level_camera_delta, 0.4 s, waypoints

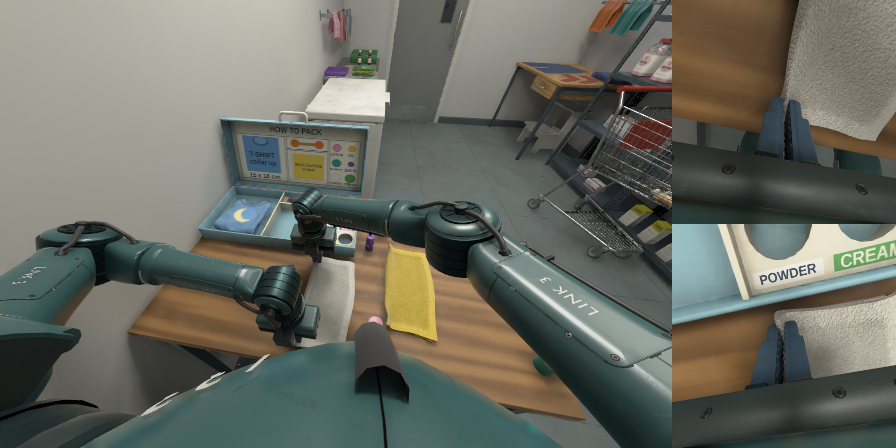R -54 529 392, 2 100 7, 99 -1 -15, 4. L -89 529 177, 0 100 1, 99 0 -14, 4. Base. Head 8 45. Camera 555, 0 71 71, 100 0 0

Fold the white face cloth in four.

R500500500500500500496 L500500500500500500496 B517492588 E501500
